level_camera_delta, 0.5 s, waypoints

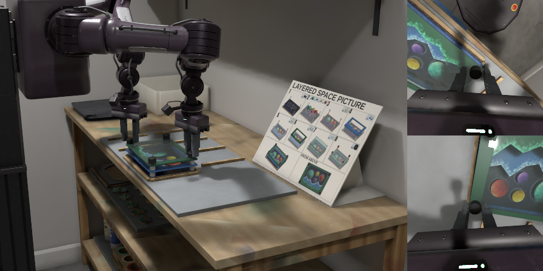R -37 528 1612, 0 100 0, -64 0 76, 24. L -243 526 1753, 0 100 0, -88 0 48, 34. Base. Camera 609, 0 28 96, 100 0 0

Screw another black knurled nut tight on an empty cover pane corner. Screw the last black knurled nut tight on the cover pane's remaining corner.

R501497499500501500515 L500498500500500500500 B500500500
